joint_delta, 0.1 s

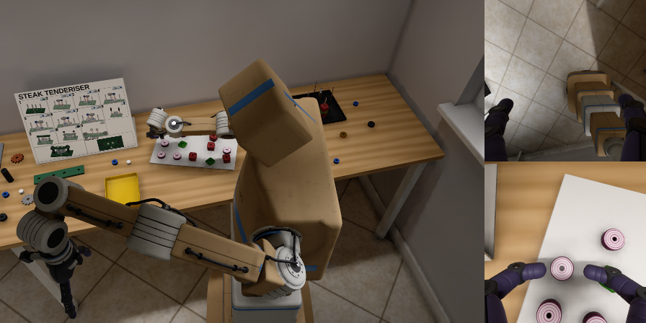R joints 20 26 -9 76 24 -90 151, 415 -546 56, 6 -46 -89, -99 -12 0, 41, tips 0 -29 130, 0 28 131. L joints 130 1 -146 48 -85 64 -152, 483 256 422, 0 0 -100, 0 -100 0, 126, tips 0 75 146, 0 -74 147. Torso joints 591. Base. Camera 124 649 1336, -2 -64 -77, -100 2 1

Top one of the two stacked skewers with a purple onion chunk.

R507485502459498536502501t500500500i500499500 L500500499500500501500500 B500500500
